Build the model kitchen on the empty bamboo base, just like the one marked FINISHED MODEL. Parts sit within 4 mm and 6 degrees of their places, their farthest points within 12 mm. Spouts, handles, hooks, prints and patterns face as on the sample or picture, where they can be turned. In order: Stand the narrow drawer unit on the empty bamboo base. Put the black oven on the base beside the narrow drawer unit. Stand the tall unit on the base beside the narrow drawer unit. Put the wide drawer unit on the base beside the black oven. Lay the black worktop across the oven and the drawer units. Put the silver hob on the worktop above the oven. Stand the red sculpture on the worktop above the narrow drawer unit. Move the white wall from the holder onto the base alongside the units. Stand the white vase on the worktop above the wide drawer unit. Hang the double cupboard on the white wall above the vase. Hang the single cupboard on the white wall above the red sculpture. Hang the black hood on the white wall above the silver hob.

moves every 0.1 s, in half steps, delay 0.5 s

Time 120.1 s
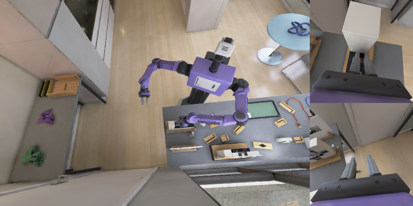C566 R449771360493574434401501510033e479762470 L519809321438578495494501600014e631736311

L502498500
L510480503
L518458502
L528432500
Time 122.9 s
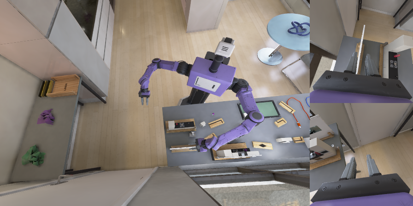C566 R449771360493574434401501510033e479762470 L542776266435576495493500600026e652732309

L458562494504502503500
L462556497
L470544498
L482528500
L490516499
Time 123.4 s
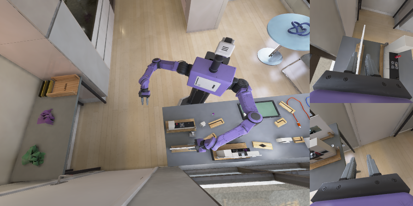C566 R449771360493574434401501510033e479762470 L540779266435576496493499600026e650733309

hold
hold
hold
hold
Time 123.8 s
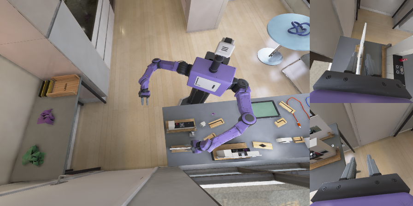C566 R449771360493574434401501510033e479762470 L534788265434575498494497600026e643739309

L500500500500500500475
hold
hold
hold
L500486500
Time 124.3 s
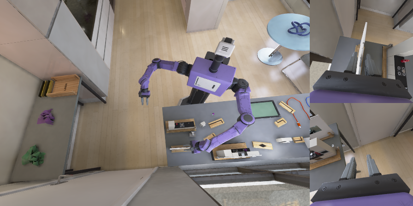C566 R449771360493574434401501510033e479762470 L533789265434575498494497600026e642740309

L500462500
L500432502
L501404508
L500398532498500500500
L498412572
